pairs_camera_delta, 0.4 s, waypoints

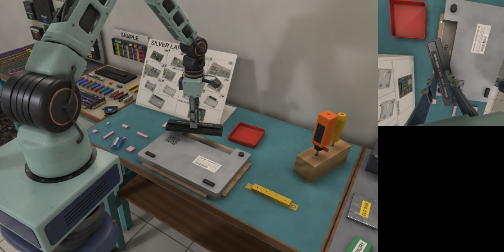R 21 -21 1119, 2 82 57, -20 56 -80, 23. Base. Camera 709, -2 -83 -56

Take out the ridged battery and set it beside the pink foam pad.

position x=-55 y=-17 z=+24 rotation rx=-0.2 ry=-20.7 rz=-14.0 grip=-23 | base forward=+0 left=+0 turn_left=+0.0
